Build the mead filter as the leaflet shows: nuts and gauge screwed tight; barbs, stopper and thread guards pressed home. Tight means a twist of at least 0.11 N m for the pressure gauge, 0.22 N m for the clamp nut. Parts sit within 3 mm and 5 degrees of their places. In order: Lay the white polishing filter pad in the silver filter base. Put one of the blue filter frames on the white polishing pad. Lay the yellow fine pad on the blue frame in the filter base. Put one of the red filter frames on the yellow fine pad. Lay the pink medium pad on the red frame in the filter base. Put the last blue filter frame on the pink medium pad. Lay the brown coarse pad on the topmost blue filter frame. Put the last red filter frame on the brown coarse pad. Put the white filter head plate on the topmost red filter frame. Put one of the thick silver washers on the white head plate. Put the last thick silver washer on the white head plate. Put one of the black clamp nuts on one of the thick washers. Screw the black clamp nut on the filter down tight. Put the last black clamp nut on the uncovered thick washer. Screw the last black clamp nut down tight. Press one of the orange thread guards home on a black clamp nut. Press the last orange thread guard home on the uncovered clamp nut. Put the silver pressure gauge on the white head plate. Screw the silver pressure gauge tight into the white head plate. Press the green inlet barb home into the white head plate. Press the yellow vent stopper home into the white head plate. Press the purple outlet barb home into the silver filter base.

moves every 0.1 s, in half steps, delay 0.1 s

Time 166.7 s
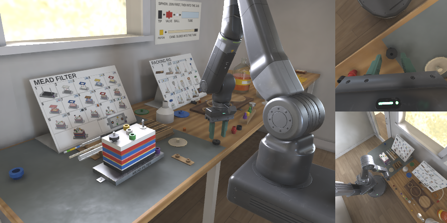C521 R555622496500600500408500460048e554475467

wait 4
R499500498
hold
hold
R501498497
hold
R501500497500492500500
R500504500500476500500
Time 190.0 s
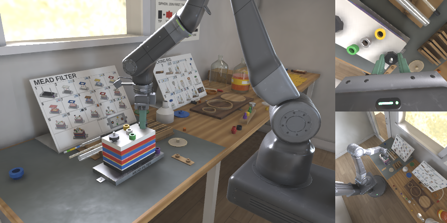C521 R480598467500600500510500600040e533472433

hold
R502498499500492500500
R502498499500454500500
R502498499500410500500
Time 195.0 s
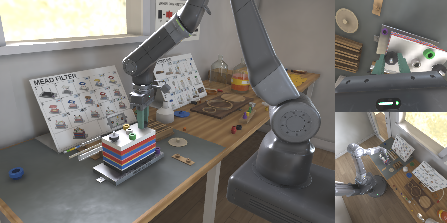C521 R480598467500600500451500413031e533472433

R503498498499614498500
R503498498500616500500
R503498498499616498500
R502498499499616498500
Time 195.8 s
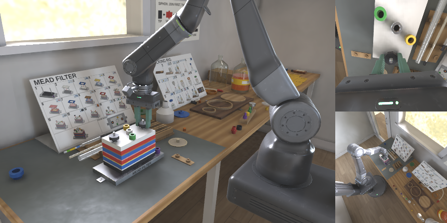C521 R480598467500600500419500559031e533472433

R502498499500614500500
R502498499500616500500
R502498499498608501510
R502498499498568501509
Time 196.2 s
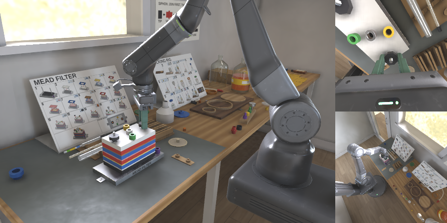C521 R480598467500600500490500599031e533472433

R502498499500526500500
hold
R502498499498492501500
R502500499498454501500
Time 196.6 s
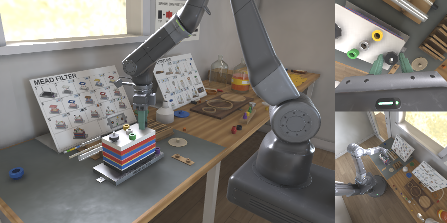C521 R480598467500600500510500600040e533472433

R503500501500410500500
R502498499500388500500
R502498499500386500500
R502498499500386500500
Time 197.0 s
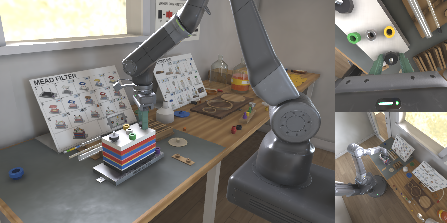C521 R480598467500600500448500586040e533472433

R503500501500384500500
R503498501500384500500
R502498499500384500500
R502498499500384500500
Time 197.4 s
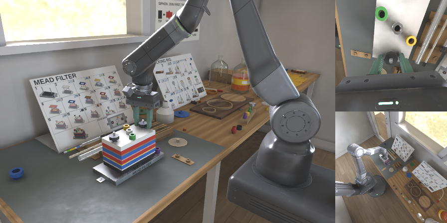C521 R480598467500600500402500518040e533472433

R502500499500386500500
R503498501500386500500
R502498499500384500500
R502498499500384500500
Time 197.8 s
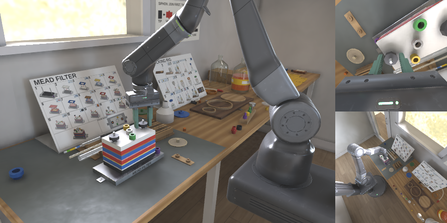C521 R480598467500600500421500438040e533472433

R502500499500384500500
R502498499500384500500
R502498499500386500500
R502498499500386500500
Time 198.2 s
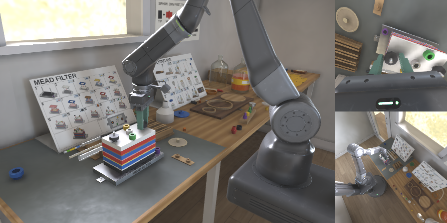C521 R480598467500600500494500400040e533472433

R503498501500384500500
R503498501500384500500
R502498499500386500500
R503500498500386500500
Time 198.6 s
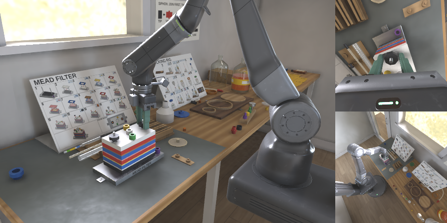C521 R480598467500600500578500437040e533472433

R503500498500384500500
R502498499500384500500
R502498499500384500500
R503498501500384500500
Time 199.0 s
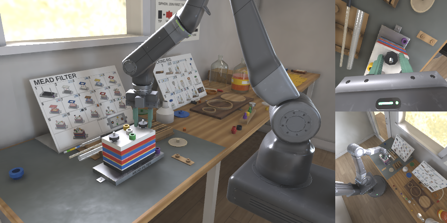C521 R480598467500600500600500506040e533472433

R503498501498392501478
R503498501498432501500
hold
R502498499501496502500
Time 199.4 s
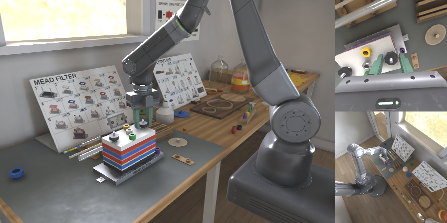C521 R480598467500600499578500563040e533472433

hold
hold
hold
hold
R502498499500544500500
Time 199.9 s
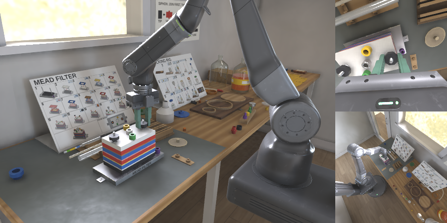C521 R480598467500600500577500563031e533472433

R502498499500586500500
R502498499500604500500
R502498499500604500500
R502498499500604500500
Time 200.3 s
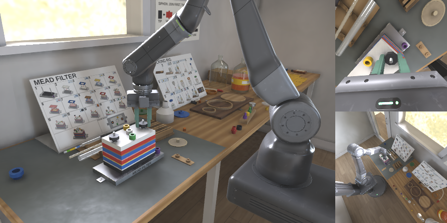C521 R480598467500600500600500500031e533472433

R502498499500604500500
R502498499500604500500
R502498499500606500500
R502498499500606500500
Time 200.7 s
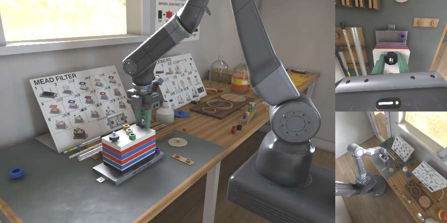C521 R480598467500600500565500424031e533472433

R502498499500604500500
R502498499500604500500
R502498499500606500500
R502498499500606500500
